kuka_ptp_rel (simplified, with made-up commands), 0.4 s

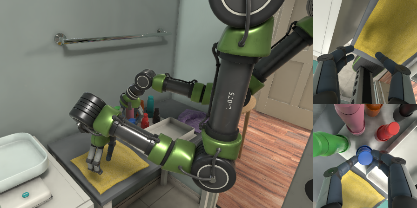R joints -37 29 67 1 -58 154, 605 138 82, 18 -19 -97, -54 -84 6, 27, tips 0 -23 145, 12 22 147, -12 21 147. L joints 38 -7 117 41 -107 97, 385 377 93, 3 5 -100, 54 -84 -3, 49, tips 0 34 145, 12 -33 146, -12 -33 146. Torso joints 609. Base. Camera -176 597 581, 72 -55 -41, -59 -81 5

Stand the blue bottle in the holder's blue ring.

R: PTP_REL {A1 0.01, A2 -0.01, A3 1.09, A4 -0.01, A5 -1.09, A6 0.03}
R: GRIP(27.4)
R: SET_thumb({thumb_x 0.0, thumb_y -9.7, thumb_z 2.8})
R: SET_index({index_x 0.0, index_y 9.1, index_z 2.1})
R: SET_middle({middle_x 0.0, middle_y 7.9, middle_z 2.1})
L: PTP_REL {A1 -0.20, A2 0.00, A3 -1.19, A4 -0.48, A5 0.62, A6 -0.44}
L: GRIP(39.3)
L: SET_thumb({thumb_x 0.0, thumb_y -6.4, thumb_z -1.1})
L: SET_index({index_x 0.0, index_y 5.8, index_z 0.0})
L: SET_middle({middle_x 0.0, middle_y 5.7, middle_z 0.1})
